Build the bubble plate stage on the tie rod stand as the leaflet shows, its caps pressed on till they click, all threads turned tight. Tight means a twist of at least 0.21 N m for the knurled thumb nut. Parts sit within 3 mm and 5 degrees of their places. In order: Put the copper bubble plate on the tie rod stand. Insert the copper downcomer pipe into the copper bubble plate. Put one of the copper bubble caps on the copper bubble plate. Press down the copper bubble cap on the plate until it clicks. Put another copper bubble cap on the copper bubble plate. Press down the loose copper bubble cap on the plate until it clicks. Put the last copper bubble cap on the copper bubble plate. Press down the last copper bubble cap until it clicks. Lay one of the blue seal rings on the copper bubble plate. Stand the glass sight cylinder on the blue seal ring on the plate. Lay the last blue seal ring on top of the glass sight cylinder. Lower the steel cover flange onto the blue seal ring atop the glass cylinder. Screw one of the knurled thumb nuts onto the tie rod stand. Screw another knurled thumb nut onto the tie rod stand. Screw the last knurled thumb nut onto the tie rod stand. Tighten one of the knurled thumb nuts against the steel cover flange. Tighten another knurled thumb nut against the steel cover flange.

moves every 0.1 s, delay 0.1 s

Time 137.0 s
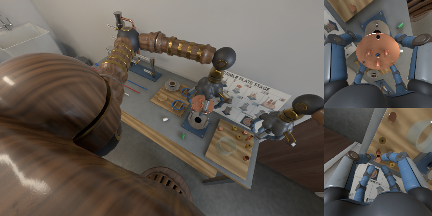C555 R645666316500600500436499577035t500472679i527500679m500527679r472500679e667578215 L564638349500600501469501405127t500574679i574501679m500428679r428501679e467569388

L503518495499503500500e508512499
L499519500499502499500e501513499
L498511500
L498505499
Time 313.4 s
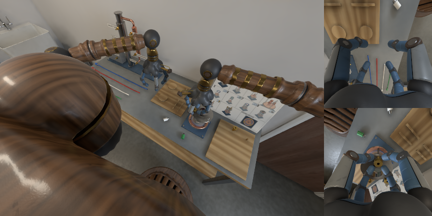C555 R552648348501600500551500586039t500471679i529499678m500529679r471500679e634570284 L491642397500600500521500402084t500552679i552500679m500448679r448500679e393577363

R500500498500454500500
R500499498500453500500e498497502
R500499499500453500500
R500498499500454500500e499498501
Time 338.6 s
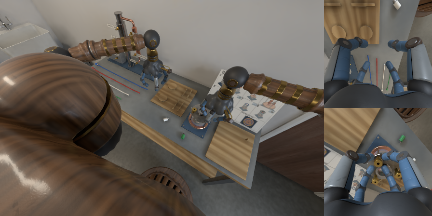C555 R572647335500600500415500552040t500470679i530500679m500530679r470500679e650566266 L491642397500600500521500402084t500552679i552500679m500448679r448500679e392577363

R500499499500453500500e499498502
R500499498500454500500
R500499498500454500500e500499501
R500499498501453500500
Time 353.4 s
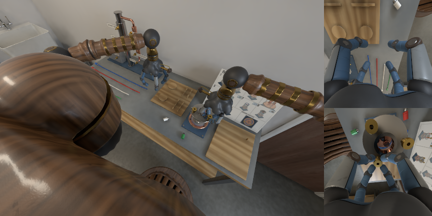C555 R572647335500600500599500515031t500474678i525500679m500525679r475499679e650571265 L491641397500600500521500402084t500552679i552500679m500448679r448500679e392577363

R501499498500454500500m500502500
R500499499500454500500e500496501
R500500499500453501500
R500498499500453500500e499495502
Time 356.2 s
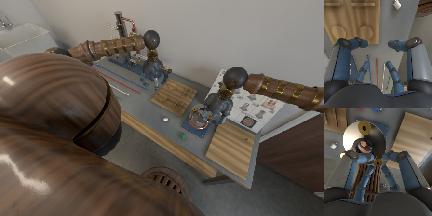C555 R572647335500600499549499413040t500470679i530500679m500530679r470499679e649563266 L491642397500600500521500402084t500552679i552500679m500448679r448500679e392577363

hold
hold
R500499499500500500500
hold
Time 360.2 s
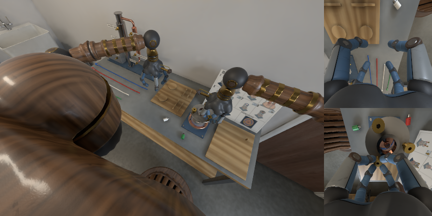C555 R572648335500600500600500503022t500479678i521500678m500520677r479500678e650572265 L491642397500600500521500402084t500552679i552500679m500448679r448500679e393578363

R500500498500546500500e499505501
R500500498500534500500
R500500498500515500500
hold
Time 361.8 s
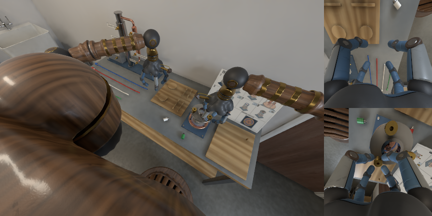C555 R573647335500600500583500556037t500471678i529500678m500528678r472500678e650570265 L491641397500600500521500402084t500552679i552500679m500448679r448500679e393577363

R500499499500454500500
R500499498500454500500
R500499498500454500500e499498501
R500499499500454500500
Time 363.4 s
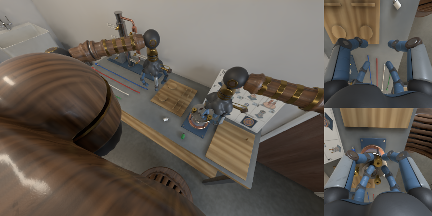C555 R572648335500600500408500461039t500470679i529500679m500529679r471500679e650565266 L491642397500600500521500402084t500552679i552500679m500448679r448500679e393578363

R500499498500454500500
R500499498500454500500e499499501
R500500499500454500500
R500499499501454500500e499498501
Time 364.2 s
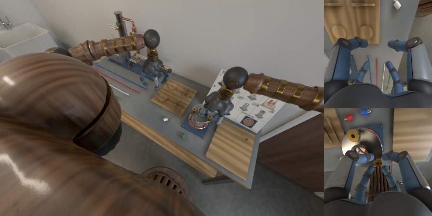C555 R572649335500600500526500404039t500470679i529500679m500529679r471500679e649565266 L491643397500600500521500402084t500552679i552500679m500448679r448500679e393578363

R500501498500455500500e500501500
R501498499500470500500
R500498499500489500500
hold
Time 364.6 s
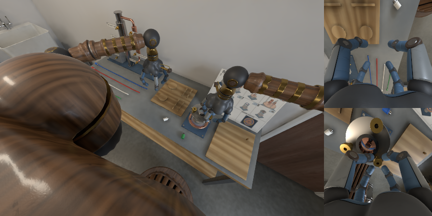C555 R572647335500600500566499425039t500470679i529500679m500529679r471500679e649562266 L491641397500600500521500402084t500552679i552500679m500448679r448500679e393577363

R500500498
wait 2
Rt500504500i496500500m500496500r505500500
R500500499500502500500t500505500i495500500r506500500
R500499498500503500500t500505500i495500500m500495500r506500500
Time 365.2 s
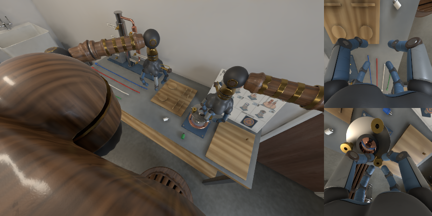C555 R572647335500600500565500424036t500473679i528500679m500528679r473500679e649563266 L491641397500600500521500402084t500552679i552500679m500448679r448500679e393577363

R500499498500505500500t500505500i495500500m500495500r506500499
R501499499500510500500t500505500i495500500m500495500r506500499
R500500499500518500500t500505500i495500500m500495500r506500500e500501501
R500500498501530500500t500499500i494500500m500495500r501500500
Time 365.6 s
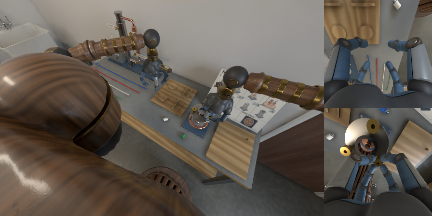C555 R572648335500600499551499414024t500478680i522500680m500522679r478500680e649564266 L491642397500600500521500402084t500552679i552500679m500448679r448500679e393578363

R501500498501540500500t500506497i491500495m500492496r510499495e499500500
R501500498500545500500t500518490i475500484m499476485r526499484
R500499499500546500500t500528482i462501471m500464473r539499471
R500499499500546500500t500530479i459501468m500461469r542500467e500502501
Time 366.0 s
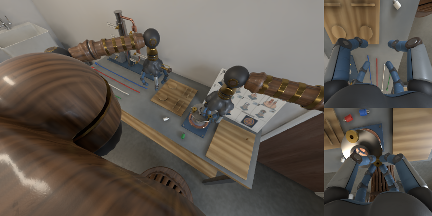C555 R572647335500600500496500400021t500479679i520499679m500520678r479500679e649563266 L491641397500600500521500402084t500552679i552500679m500448679r448500679e393577363

R500498498500546500500t500529480i460501469m500461470r542499468
R500498498500546500500t500528481e499500502
R501498498500546500500r541498469
R500498498500546500500m499461470e500502501
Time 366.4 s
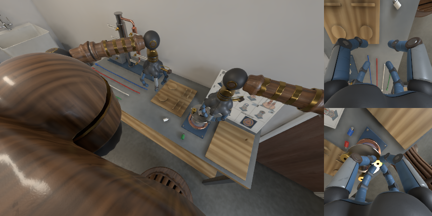C555 R572649335500600500426500433020t500480678i520500678m500520678r480501679e650566266 L491643397500600500521500402084t500552679i552500679m500448679r448500679e393578363

R500498498500546500500
R500498499500546499500e500501502
R501498499500546500500
R501498499500546500500e499500502
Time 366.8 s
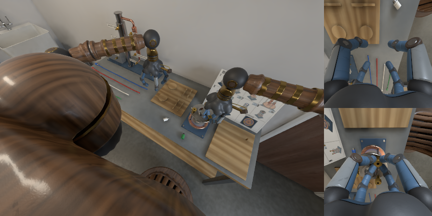C555 R572648335500600500400500498020t500480678i520500678m500520678r480501679e650566265 L491642397500600500521500402084t500552679i552500679m500448679r448500679e393578363

R501498498500546500500
R501498498500545500500
R501498499500545500500e499502502
R501498498500545500500
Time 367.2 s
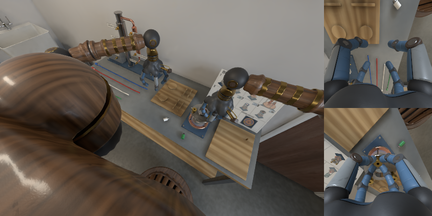C555 R572648335500600500417500556020t500480678i520500678m500520678r480501679e650567265 L491642397500600500521500402084t500552679i552500679m500448679r448500679e393578363

R501498498500541500500
R501498498500536500500e498503502
R500498498500532500500
R500498498500525500500e498499503
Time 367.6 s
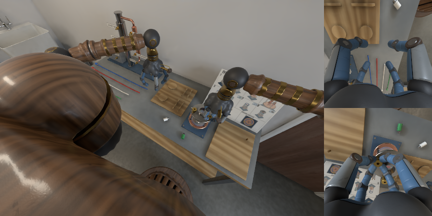C555 R572649335500600500469500595020t500480678i520499678m501520678r480501678e650569265 L491642397500600500521500402084t500552679i552500679m500448679r448500679e393578363

R501498498500513500500t500527482i461502471m498462471r540497470 Le503502502
R501498498500504500500t500526483i462502472m497463472r538496471e499501501
Rt500528482i460502470m497461470r541496469
Rt500528481
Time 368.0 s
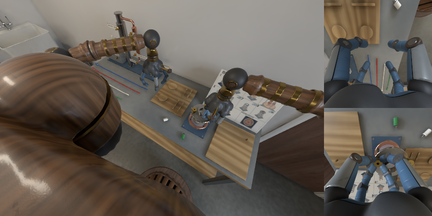C555 R572649335500600500481500598020t500480678i520499678m501520678r480501678e650568265 L491642397500600500521500402084t500552679i552500679m500448679r448500679e393578363

R500498498500504500500
R500498498500517500500
R501498498500529500500e499502501
R501498498500534500500
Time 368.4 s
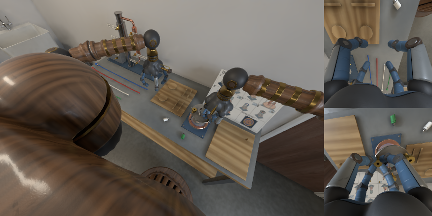C555 R572649335500600500505500600020t500480678i520499678m501520678r481501678e650570265 L491643397500600500521500402084t500552679i552500679m500448679r448500679e392578363

R500498498500530500500e499501502
R500498498500517500500 Le502502502
Ri460504469m495461470r540494469
hold
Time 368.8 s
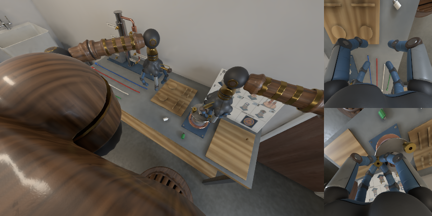C555 R572648335500600500532500595020t500480678i520498679m503520678r481503678e650569265 L491642397500600500521500402084t500552679i552500679m500448679r448500679e392578363

hold
Ri459506469m493461470r540492470
hold
R500498498500509500500
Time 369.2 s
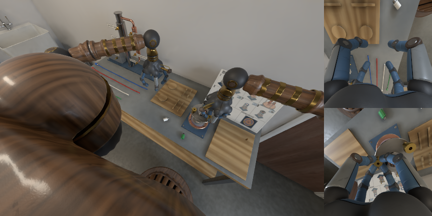C555 R572649335500600500532500595020t500480678i520498678m502520678r481502678e650568265 L491642397500600500521500402084t500552679i552500679m500448679r448500679e392578363

R500498498500521500500
R500498498500527500500
R500498499500528500500m493461469r540491469
R500498499500521500500
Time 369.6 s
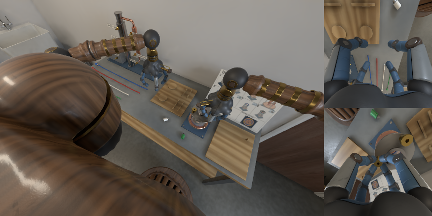C555 R572649335500600500558500581020t500480678i520498678m503520678r481502678e650570265 L491642397500600500521500402084t500552679i552500679m500448679r448500679e392578363

Ri459508468m492461469
hold
Rt501528481m491461470r539490469
Rt501526484i462504472m495464473r538494472
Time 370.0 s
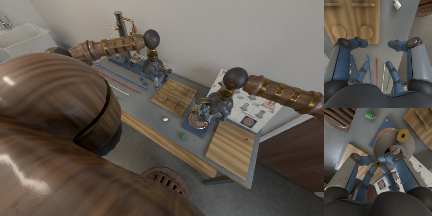C555 R572649335500600500567500574020t500480678i520498678m503519678r481502678e650571265 L491642397500600500521500402084t500552679i552500679m500448679r448500679e392578363

R500497499t500512494i481504490m496482490r518496490
Rt500499500i499500500m500500501r500500501
R500496498i501500500m500501500r499500500
R500495498t500499499i501500499m500501499r499500499
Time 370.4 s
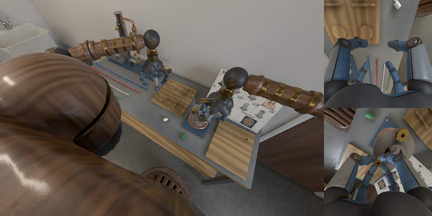C555 R572648335500600500568500573025t500477679i522497680m503522679r479503680e650571265 L491642397500600500521500402084t500552679i552500679m500448679r448500679e392578363

R500493498500494500500t500499499i501501499m499501499r499499499
R500489498500484500500t500497499i503501499m499503499r497499499e499490502
R500488498500471500500t500494500i507502500m498507500r492499500e499489502
R500489499500460500500r492499500e499492502
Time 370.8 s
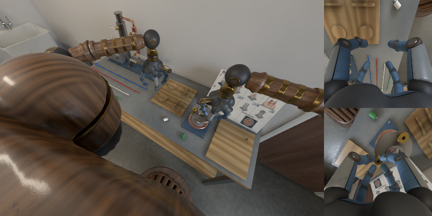C555 R572644335500600500554500584028t500475678i524498678m503523678r477502678e650568265 L491642397500600500521500402084t500552679i552500679m500448679r448500679e392577363

R499492500500455500500t500496501m498505501r495498501e498496503
R497495501500454500500e497498505
R494497503500454500500i501501500r499499500e495499508
R492499504500454500500e493500510
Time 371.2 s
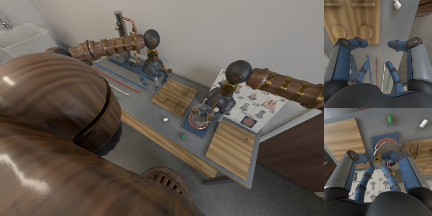C555 R571642336500600500479500598039t500470679i529499679m500529679r471500679e649565267 L491642397500600500521500402084t500552679i552500679m500448679r448500679e392578363

R490499505501454500500e492501511
R488499506501454500500e491501512
R487499506500454500500e490501514
R486499507500454500500e488501514
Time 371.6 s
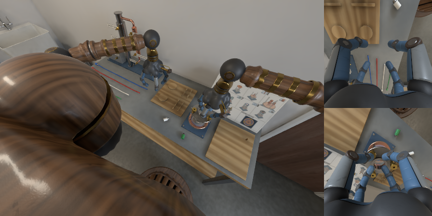C555 R566642339500600500420500560039t500470679i530500679m500529679r470500679e645565272 L491642397500600500521500402084t500552679i552500679m500448679r448500679e393578363

R486499508501454500500e487500515
R486499508501453500500e488501514
R487499507500454500500e487500514
R487499507500454500500e488500513
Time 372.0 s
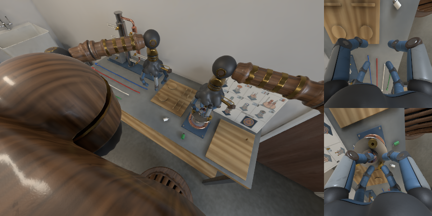C555 R560641343500600500400500501039t500470679i530500679m500529679r470500679e642565276 L491642397500600500521500402084t500552679i552500679m500448679r448500679e393578363

R487499507501454500500e489502512
R488499506501454500500e490501510
R490499505500454500500e491500509
R492499504500454500500e493501507
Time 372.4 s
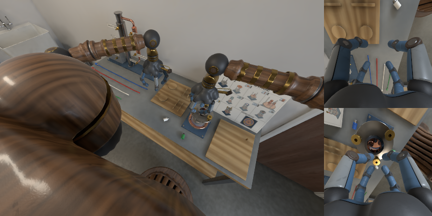C555 R554641347500600499430500429039t500470679i530500679m500529679r470500679e636565282 L491642397500600500521500402084t500552679i552500679m500448679r448500679e393577363

R494499502501454501500e495502505
R496500500501454501500e495502504
R499502499500454500500e497502503
R500506499500453500500
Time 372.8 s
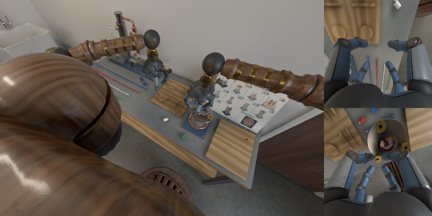C555 R553642348500600499493499400039t500470679i530500679m500529679r470500679e634565284 L491642397500600500521500402084t500552679i552500679m500448679r448500679e393577363

R500508499501453500500e499506501
R500509498501454500500e500504500
R500509498500461500500e499503501
R500509498500471500500
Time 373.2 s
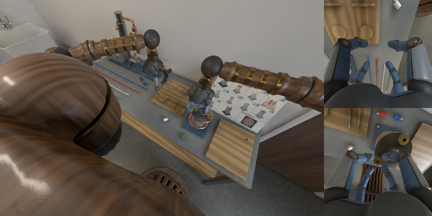C555 R553645348500600500552500415039t500470679i530500679m500529679r470500679e634566284 L491642397500600500521500402084t500552679i552500679m500448679r448500679e393577363

R500506498500483500500
hold
hold
Rt500501500i499500500m500499500r501500500
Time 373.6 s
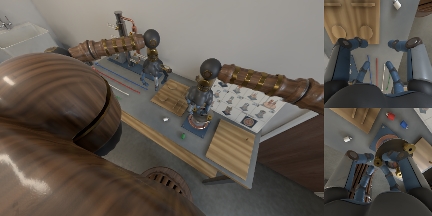C555 R552648348500600500569499428039t500470679i530500679m500529679r470500679e634568284 L491642397500600500521500402084t500552679i552500679m500448679r448500679e393577363

R501499499500502500500t500505500i495500500m500496500r504500500
R501499499500504500500
R500499499500506500500t500505500i495500500m500495500r505500500
R500499498500511500500t500505500i495500500m500495500r505500500
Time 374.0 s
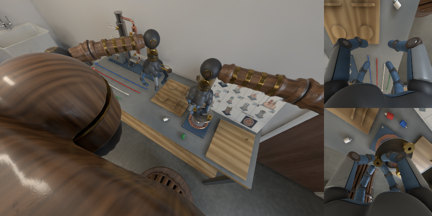C555 R553648348500600500566499425031t500475679i526500679m500526679r473500679e634568284 L491642397500600500521500402084t500552679i552500679m500448679r448500679e393577363

R500499498501517500500t500505500i495500500m500495500r505500500
R500499498501529500500t500503500i495500500m500495500r505500500e500501500
R501499498500541500500t500500499i498500500m500499500r505500500
R501500499500545500500t500511494i486500492m499486492r514500492e500503500
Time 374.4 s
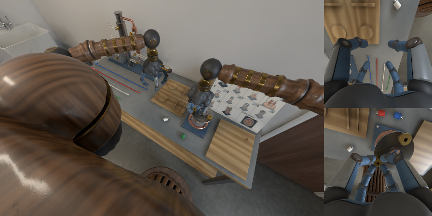C555 R553648348500600500527500404025t500477680i522500680m501522680r478500680e634569284 L491642397500600500521500402084t500552679i552500679m500448679r448500679e393577363

R500500499500546500500t500523487i470501481m499471481r529500481
R500500499500546500500t500531480i459501469m499459469r541499468e499501501
R500499498500546500500
R500498498500546500500r539499470
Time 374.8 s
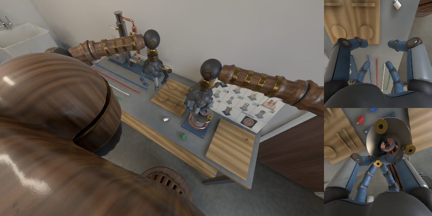C555 R553648348500600500466500406020t500480678i520500678m500520678r480501678e634569283 L491642397500600500521500402084t500552679i552500679m500448679r448500679e393577363

R500498498500547500500e500503500
R500498498500547500500
R500498498500546500500
R500498498500546500500e497504502
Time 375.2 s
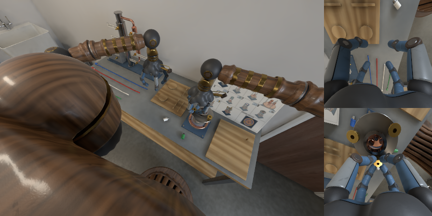C555 R553648348500600500412500452020t500480678i520500678m501520678r480501678e634571283 L491642397500600500521500402084t500552679i552500679m500448679r448500679e393577363

R500498499500546500500
R500499499500546500500e498500502
R500498498500546500500
R500498498500546500500
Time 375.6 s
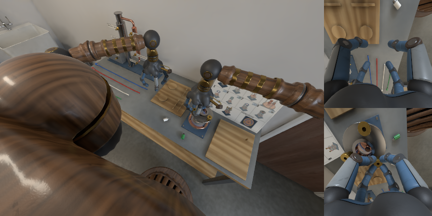C555 R552648348500600500402500521020t500481678i520500678m501520678r480502678e634572283 L491642397500600500521500402084t500552679i552500679m500448679r448500679e393577363

R500498499500547500500e497505502
R500498499500546500500r539497470
R500498498500541500500e500503500
R500498498500536500500i460503470m496460470r538495471
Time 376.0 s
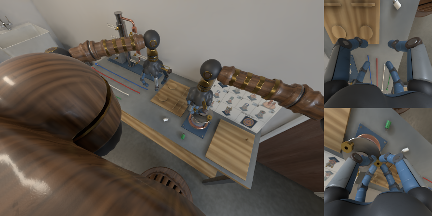C555 R552648348500600500444500583020t500481678i520497678m504520678r480504678e634574283 L491642397500600500521500402084t500552679i552500679m500448679r448500679e393578363

R500498499500532500500
R501498499501526500500t500525484i465509475m491464474r535489475
R501498499501514500500t500528481i463512471m488462471r538487471
Ri462513471m485462471r538485471
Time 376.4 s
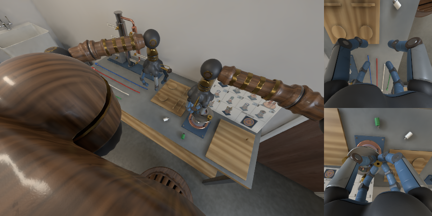C555 R552648348500600500477500597019t500481678i519493678m509519677r481507677e634576283 L491642397500600500521500402084t500552679i552500679m500448679r448500679e393577363

Ri462514471m485461470
Rt501528481i462514471m484461470r538484471
R500498499500504500500t501528481i462515470e498497502
R501498499500515500500e498498502
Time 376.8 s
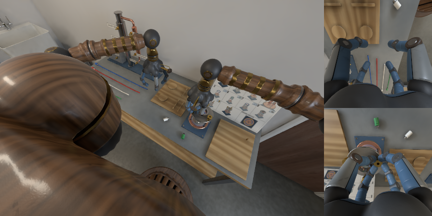C555 R552648348500600500479500598019t500480678i519495678m507519677r481505677e634576283 L491642397500600500521500402084t500552679i552500679m500448679r448500679e393577363

R501498499500524500500t501529481i462516471m483461470r538484470
R501498499500528500500t501529481
R501498499501525500500t501529481m483461470r538484470
R501498498501515500500t501529481m483461470r539486470e499498501
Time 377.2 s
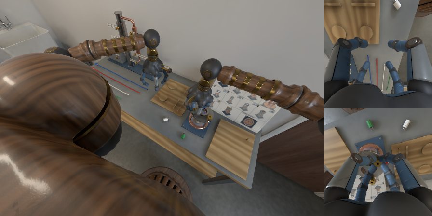C555 R552648348500600500516500599019t500480678i519501678m505519678r479500678e634577283 L491642397500600500521500402084t500552679i552500679m500448679r448500679e393577363

Rt501529481r540489470
Rt501529480i463506472r540493470
R502498498500501500500t502529480i464504472
Rt501520488i475503484m492471481r528497482
Rt500505498i494501497m497493497r507499497
